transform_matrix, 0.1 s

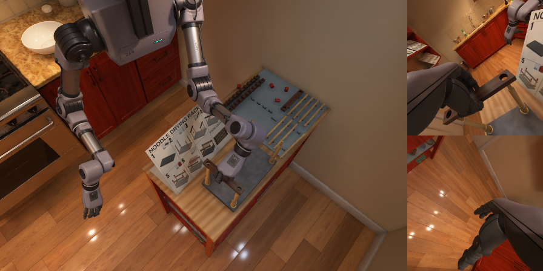R 299 -495 46, -40 -46 -79, 91 -8 -41, 96, tips 15 -12 123, 26 105 124, 5 106 125, -16 106 122, -40 102 103. L 592 13 248, 3 -14 -99, -21 97 -14, 22, tips 15 -28 124, 22 -65 125, 5 -65 125, -12 -43 56, -28 -40 51. Base. Camera 865 -268 1204, -42 29 -86, 57 82 0
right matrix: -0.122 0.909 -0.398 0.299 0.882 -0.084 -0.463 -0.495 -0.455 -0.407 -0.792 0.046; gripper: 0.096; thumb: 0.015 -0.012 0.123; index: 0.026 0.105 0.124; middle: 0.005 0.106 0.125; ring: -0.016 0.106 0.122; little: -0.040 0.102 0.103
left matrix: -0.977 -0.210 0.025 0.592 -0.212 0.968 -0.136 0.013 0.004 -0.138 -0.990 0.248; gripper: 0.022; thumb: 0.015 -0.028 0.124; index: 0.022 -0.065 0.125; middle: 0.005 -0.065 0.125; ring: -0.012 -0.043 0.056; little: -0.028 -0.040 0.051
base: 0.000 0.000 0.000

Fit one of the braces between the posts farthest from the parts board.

right matrix: -0.122 0.909 -0.397 0.299 0.882 -0.084 -0.463 -0.495 -0.455 -0.407 -0.792 0.046
left matrix: -0.977 -0.210 0.026 0.593 -0.212 0.968 -0.136 0.013 0.003 -0.138 -0.990 0.233; gripper: 0.008; thumb: 0.018 -0.055 0.114; index: 0.021 -0.052 0.121; middle: 0.005 -0.051 0.120; little: -0.027 -0.040 0.051
